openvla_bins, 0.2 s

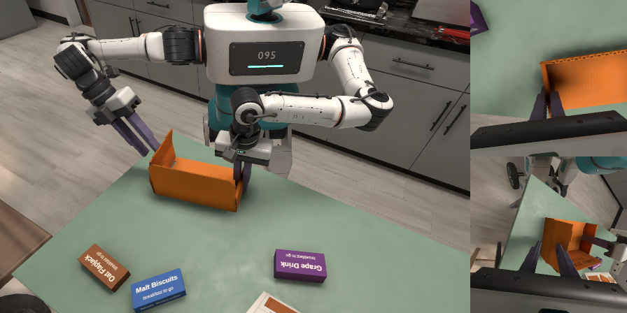R -226 -20 733, 46 70 54, 85 -18 -50, 39. L 17 79 746, -2 70 71, -97 -19 16, 9. Base. Camera 608, 2 -70 -71

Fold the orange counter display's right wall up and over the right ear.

141 136 131 128 128 128 78 128 128 128 128 128 128 0 128 128 128
